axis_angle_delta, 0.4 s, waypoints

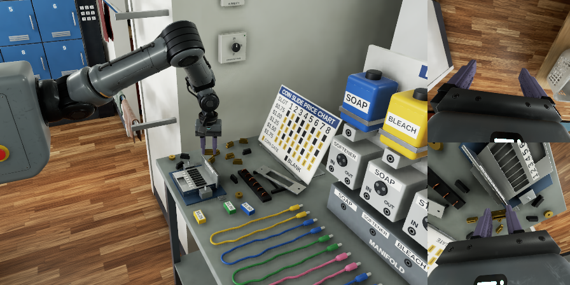R 113 -668 104, 0 0 -100, 40 92 0, 31. L 579 58 34, 0 0 -100, 0 100 0, 94. Base. Camera -916 -289 786, 80 -31 -51, -37 -93 -1

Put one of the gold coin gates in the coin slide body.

right position: -0.7 5.2 -0.6; rotation: 0.02 -0.01 1.00 17.2; gripper: 0.0
left position: 0.0 0.0 0.0
base: 0.0 0.0 0.0
